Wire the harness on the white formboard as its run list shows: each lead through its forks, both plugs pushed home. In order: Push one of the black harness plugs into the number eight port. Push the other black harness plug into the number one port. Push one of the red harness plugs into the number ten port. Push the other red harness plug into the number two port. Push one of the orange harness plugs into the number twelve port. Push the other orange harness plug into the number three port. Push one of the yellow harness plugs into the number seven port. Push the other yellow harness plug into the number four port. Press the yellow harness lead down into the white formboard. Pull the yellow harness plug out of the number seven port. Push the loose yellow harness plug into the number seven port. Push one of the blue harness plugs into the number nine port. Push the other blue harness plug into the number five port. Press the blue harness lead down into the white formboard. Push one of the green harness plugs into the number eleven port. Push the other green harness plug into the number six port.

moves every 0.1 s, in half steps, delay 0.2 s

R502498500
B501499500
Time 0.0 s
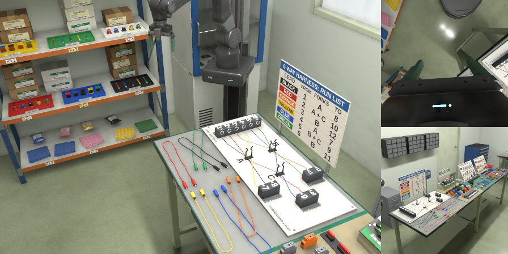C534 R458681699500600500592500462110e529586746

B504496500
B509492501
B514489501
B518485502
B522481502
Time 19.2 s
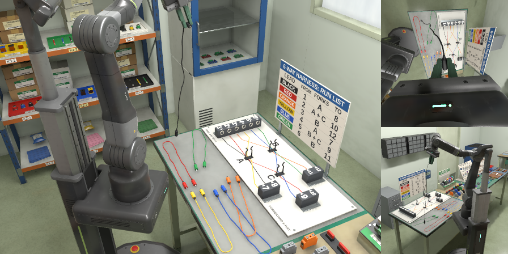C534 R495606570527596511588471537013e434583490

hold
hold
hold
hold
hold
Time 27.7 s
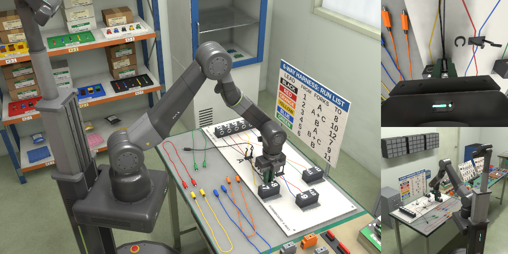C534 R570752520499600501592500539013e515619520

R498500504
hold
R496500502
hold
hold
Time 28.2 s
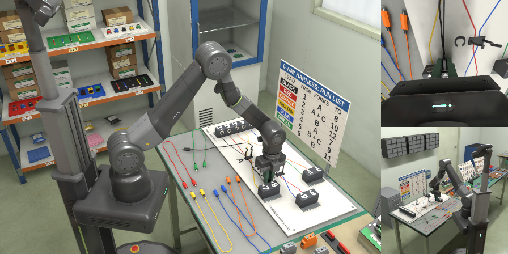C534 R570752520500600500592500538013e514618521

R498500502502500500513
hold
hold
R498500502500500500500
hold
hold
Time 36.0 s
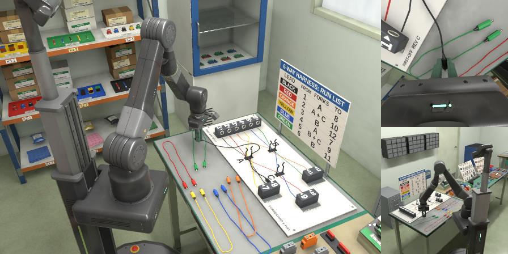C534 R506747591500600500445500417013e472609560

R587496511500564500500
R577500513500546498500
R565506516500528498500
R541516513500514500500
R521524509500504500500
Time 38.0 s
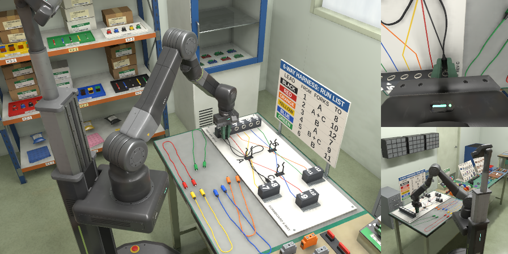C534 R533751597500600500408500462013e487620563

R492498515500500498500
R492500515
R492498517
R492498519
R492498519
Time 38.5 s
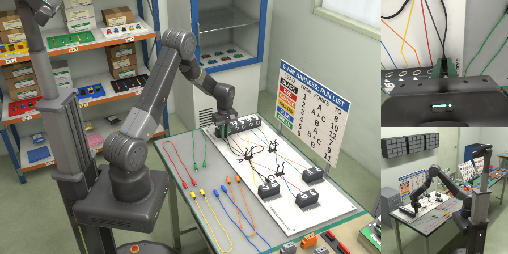C534 R532751600501600499408500462013e485621565

hold
hold
R498498502
R500498496
R501498494
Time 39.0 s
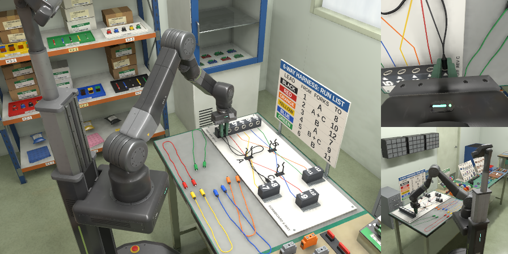C534 R531751601500600499408500462013e485621565

hold
hold
R498498498500500500513
hold
hold
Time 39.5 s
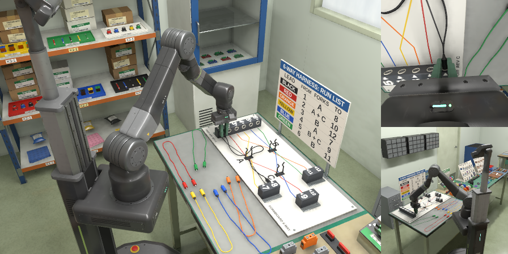C534 R531751601500600500408500462013e485621565

hold
hold
hold
R500482498
R499462494
R497440488500508500500
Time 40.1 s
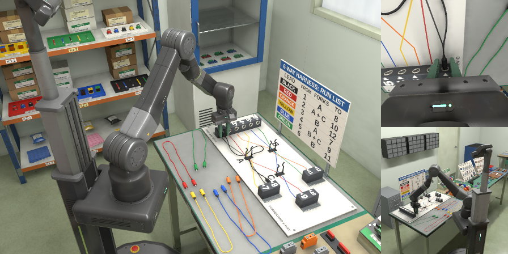C534 R531751601500600500408500462026e485620564

R492432479500520500500
R484446466500542500500
R476470451500564500500
R471488442500580500500
R465496437500588500503
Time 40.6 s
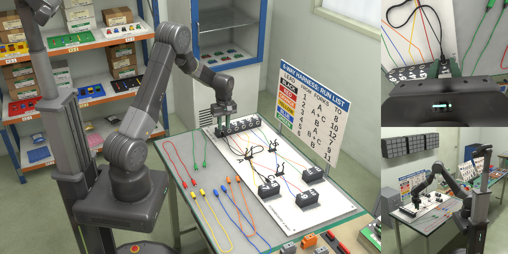C534 R529737595500600500401500484026e479609555

R464500435500592500500
R464502433500592500500
R466502433500592500500
R466502435500592500500
R464502435500590500500
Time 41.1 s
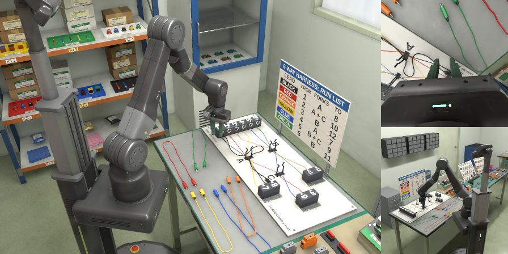C534 R520737578500600500421500562029e475602547

R464500433500590500500
R464500433500592500500
R466502435500592500500
R466502435500592500500
R466502435500592500503
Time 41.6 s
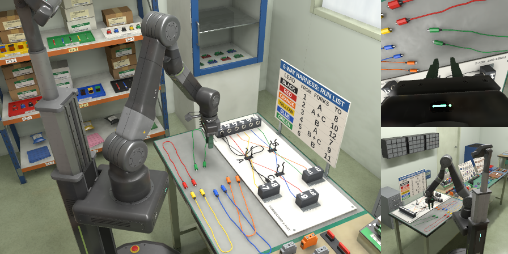C534 R511738561500600500495500600029e472597540

R464502435500592500500
R464502435500590502500
R466506435500586500500
R468514436500578500500
R467530440500556500500
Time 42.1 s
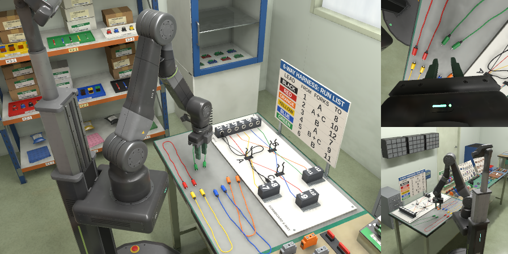C534 R502738544500600500572500570032e470593533

R472542446500534500500
R479540461500516500500
R487530474
R494516487
hold
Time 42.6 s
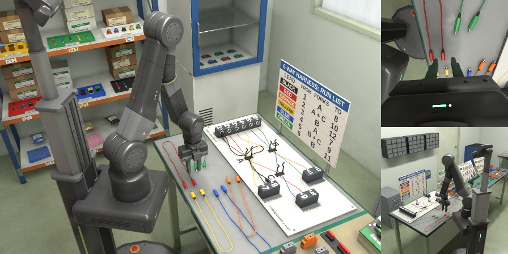C534 R495747531500600500592500538032e478598537

R498500498
hold
hold
R500512500
R500526502500502500500
R502540502
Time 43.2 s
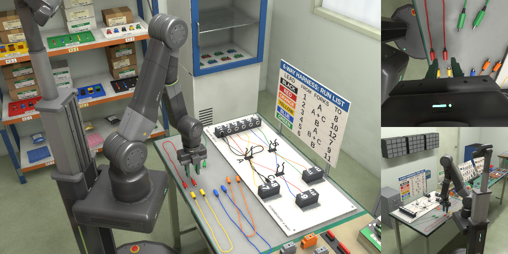C534 R494749530500600500592500538032e480600539

R502548502500502500500
R500542500
R498528498
R498512498
hold
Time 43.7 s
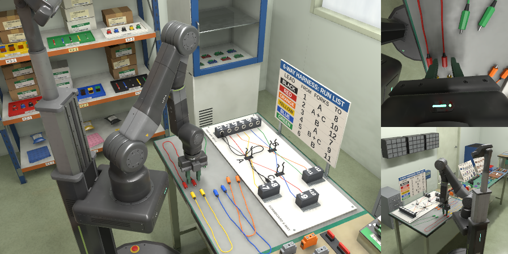C534 R494760531500600500593501537032e490611548

hold
R498500498500500500468
hold
hold
hold
hold
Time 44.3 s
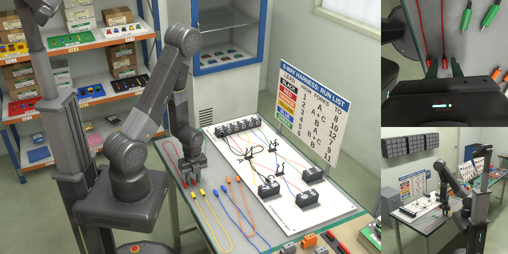C534 R494761530500600500593500537014e490611549

hold
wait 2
R500480500
R505458507
R519442526
R534438551
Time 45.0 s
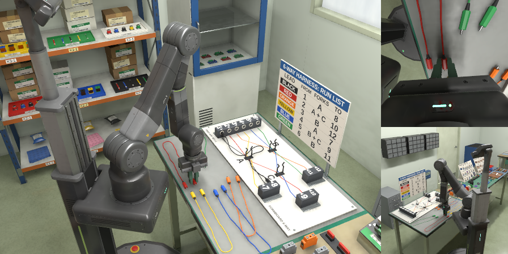C534 R495756531500600500593500537013e486607545

R551448575
R563460592
R568466601
R568466601
R568466599502498498500
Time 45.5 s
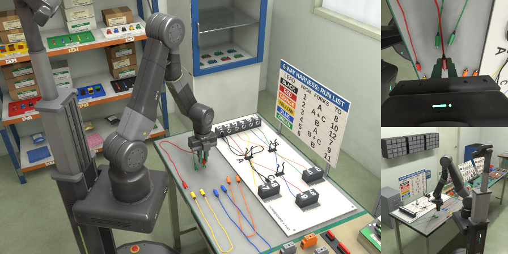C534 R509743552499600499593501537013e476599540

R571468595
R580478586500498500500
R592488576
R600496559
R600500538
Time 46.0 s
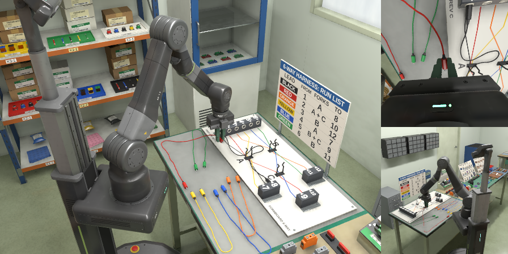C534 R530737577499600499592501538013e482605547

R589504499
R573506461
R556504434
R545502425
R536502424
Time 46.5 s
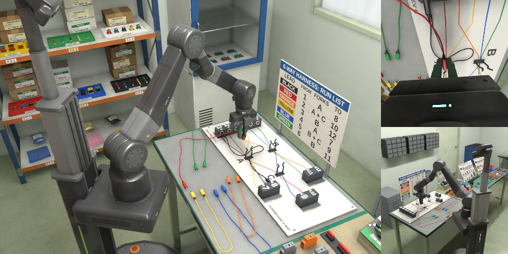C534 R552738574499600500592501539013e494613546

R529506429
R521518444
R513536461
R505552476
R501558488
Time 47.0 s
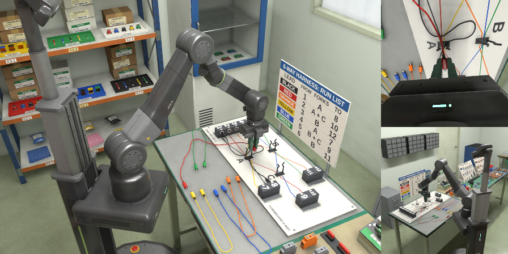C534 R560743558499600500592501539013e502614540

R501546494
R500530496
R498514498
hold
hold
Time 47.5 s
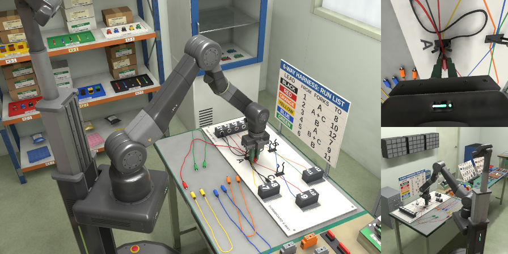C534 R561754556500600500592501538013e507621542

hold
R506496481
R519494462
R531492441
R539492428
R540486422
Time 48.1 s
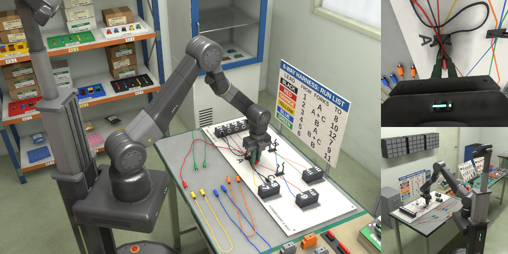C534 R564753551500600500592500539013e509621537

R539478426
R539466432
R536458440
R538452456
R540454473
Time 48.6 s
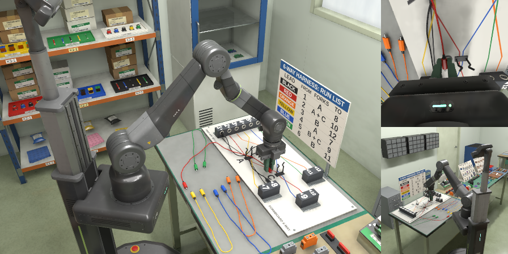C534 R575747532500600500592500538013e513619525

R544466489
R546484504
R537508507
R526528505
R512546499
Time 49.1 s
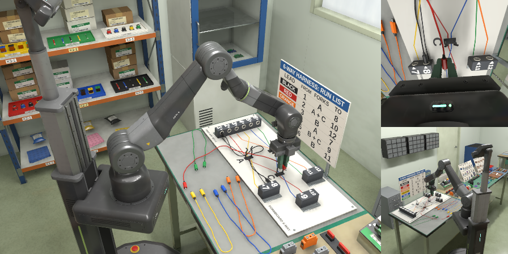C534 R586740528499600500592501539013e517622523

R502556496
R501548494
R498534496
R498516498
hold
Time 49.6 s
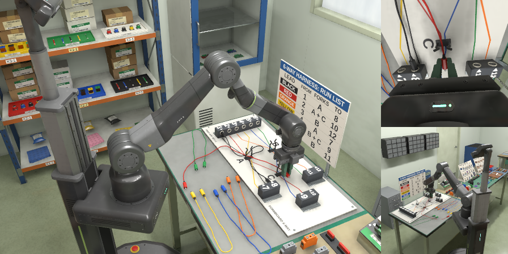C534 R589752528500600500592501538013e522630524

hold
R509496489
R521494478
R535492462502500498500
R542490451
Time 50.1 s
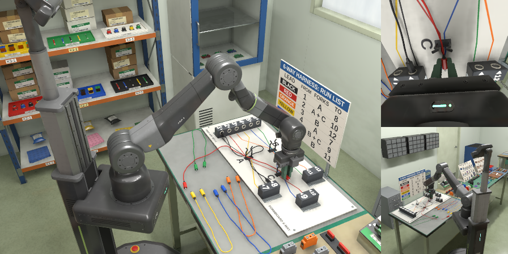C534 R591753526500600500592500539013e524631523

R539492444
R531496447
R519496458
R510498471
hold
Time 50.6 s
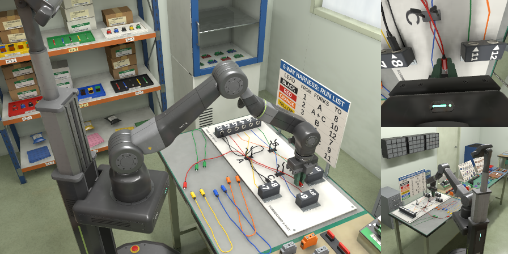C534 R601752514500600501592500539013e528635515

R500498496
hold
hold
hold
hold
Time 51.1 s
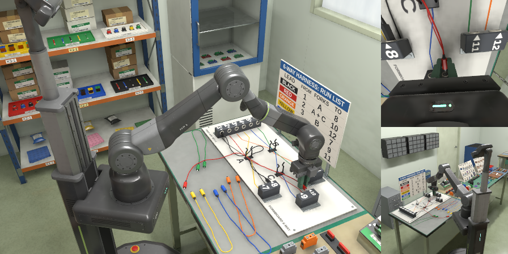C534 R602752511500600500592499539013e529635514

hold
hold
hold
R499498494500498500500
R501498488
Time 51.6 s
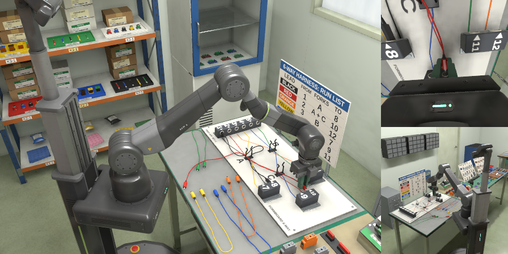C534 R602752511500600500592499539013e529635514

R504498482
R504498480
R504498480
R506498481
R507498479498500500500
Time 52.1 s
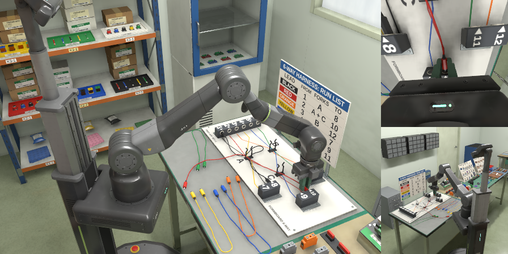C534 R603752508500600501592500539013e529636512

R507500479
R507500479
R504498486
hold
hold
